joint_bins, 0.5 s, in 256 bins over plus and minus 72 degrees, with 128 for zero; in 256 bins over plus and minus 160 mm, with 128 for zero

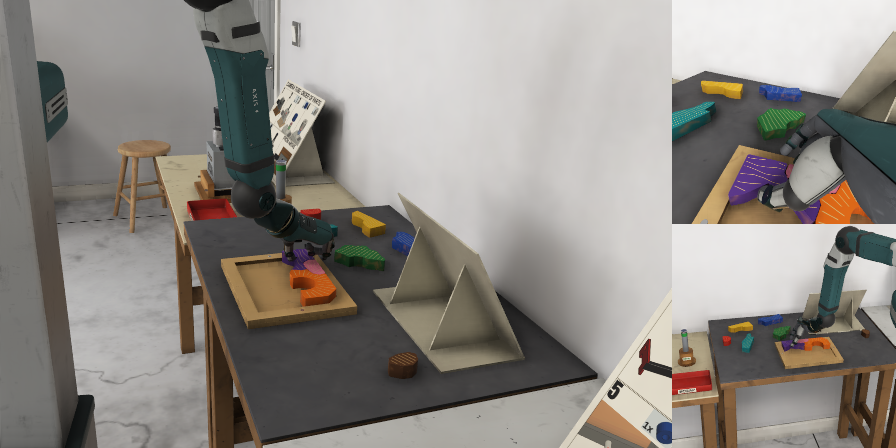R joints 56 83 89 -40 46, 419 -465 38, 53 -1 -85, -1 -100 0, 31, tips 15 15 125, 15 79 125, 6 43 74. Torso joints 908. Base. Camera -729 -281 557, 91 -19 -36, -19 -98 4

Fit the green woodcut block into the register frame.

123 118 136 127 86 82 128 128 128 128 128 128 128 128 128 128 128 128 128
